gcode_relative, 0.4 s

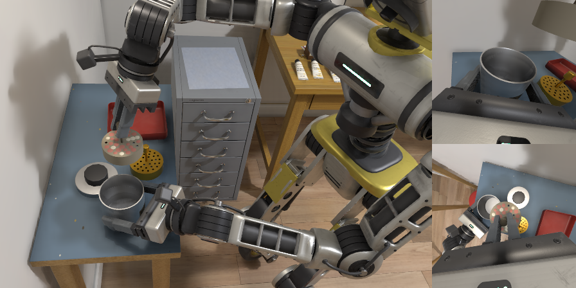R 527 -157 198, 32 3 -95, 9 -100 0, 14. L 557 -101 44, 61 -75 -26, -78 -63 0, 87. Base. Camera 664 350 695, -41 -57 -71, -86 49 10

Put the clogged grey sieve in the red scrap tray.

T1 G91 G1 X-39.4 Y-81.3 Z-27.3 A-0.1 B-0.1 C-10.6 S0.0
T2 G91 G1 X0.0 Y0.0 Z0.0 A0.0 B0.0 C0.0 S77.5
